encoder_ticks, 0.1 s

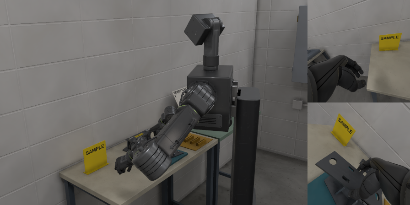R joints -18 30 -5 127 5 -73 39, 387 -275 144, 0 2 -100, 96 -28 -1, 51, tips 12 8 105, 20 71 105, 5 72 105, -9 35 47, -18 35 43. L joints 39 65 -81 132 8 -53 108, 401 153 190, 7 -44 -89, -98 -19 1, 14, tips 13 -26 104, 20 -52 105, 5 -52 105, -9 -33 56, -18 -33 50. Torso joints 937. Base. Camera -82 1283 870, 28 -92 -29, -96 -28 -3
1845,2385,1987,3494,2106,1215,2493,51,12,8,105,20,71,105,5,72,105,-9,35,47,-18,35,43,2492,2792,1128,3545,2134,1450,3280,14,13,-26,104,20,-52,105,5,-52,105,-9,-33,56,-18,-33,50,937,0,0,2048

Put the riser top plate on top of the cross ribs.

1799,2399,2063,3452,2126,1265,2517,36,13,32,101,19,58,104,5,59,103,-9,35,47,-17,34,44,2492,2793,1128,3546,2134,1450,3280,14,13,-26,104,20,-53,105,5,-52,105,-9,-33,56,-17,-33,50,937,0,0,2048
